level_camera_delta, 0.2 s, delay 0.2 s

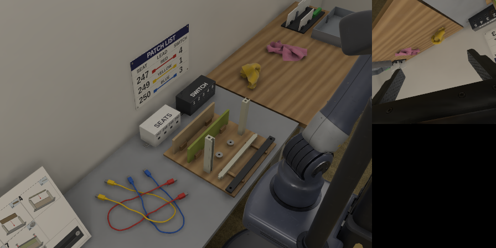R 576 879 1019, -39 52 76, -91 -9 -41, 110. Base. Camera 1135, 0 70 71, 100 0 0

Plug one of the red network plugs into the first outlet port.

R496493500501498497500 B500500500
